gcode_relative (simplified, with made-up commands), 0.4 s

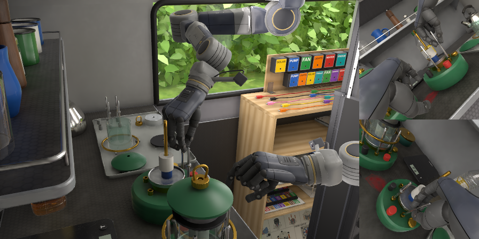R 514 -65 139, 7 2 -100, 95 31 8, 4, tips 15 37 124, 24 55 125, 6 57 125, -10 43 56, -22 42 51. L 459 88 88, 52 -37 -77, -63 44 -64, 29, tips 15 -16 124, 15 -77 125, 6 -44 74, -10 -40 66, -21 -39 59. Base. Camera 858 524 503, -45 -80 -40, -87 50 0

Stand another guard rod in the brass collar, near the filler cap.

T1 G91 G1 X-0.3 Y-1.9 Z-1.3 A0.0 B0.0 C0.0 S0.0
T2 G91 G1 X0.0 Y0.0 Z0.0 A0.0 B0.0 C0.0 S28.8
